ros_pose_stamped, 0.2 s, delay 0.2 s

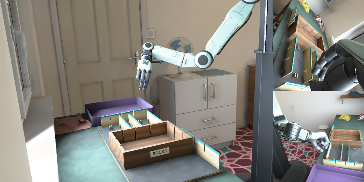R 607 -239 196, 32 8 -95, 35 92 20, 13, tips 20 40 148, 30 72 150, 8 73 149, -13 48 79. Base. Camera 1082 1130 525, -29 -93 -23, -95 32 -7
pose: {position: {x: 0.6067, y: -0.2385, z: 0.1961}, orientation: {x: 0.190, y: 0.968, z: 0.072, w: 0.149}}
gripper: {position: 0.0134}
thumb: {thumb_x: 0.0198, thumb_y: 0.0400, thumb_z: 0.1477}
index: {index_x: 0.0303, index_y: 0.0717, index_z: 0.1496}
middle: {middle_x: 0.0081, middle_y: 0.0734, middle_z: 0.1491}
ring: {ring_x: -0.0133, ring_y: 0.0483, ring_z: 0.0788}
base: {forward: 0.0000, left: 0.0000, turn_left: 0.000}

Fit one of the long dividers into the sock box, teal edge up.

pose: {position: {x: 0.6363, y: -0.2244, z: 0.1670}, orientation: {x: 0.061, y: 0.978, z: 0.059, w: 0.192}}
gripper: {position: 0.0168}
thumb: {thumb_x: 0.0199, thumb_y: 0.0376, thumb_z: 0.1487}
index: {index_x: 0.0303, index_y: 0.0736, index_z: 0.1500}
middle: {middle_x: 0.0082, middle_y: 0.0738, middle_z: 0.1500}
ring: {ring_x: -0.0130, ring_y: 0.0484, ring_z: 0.0802}
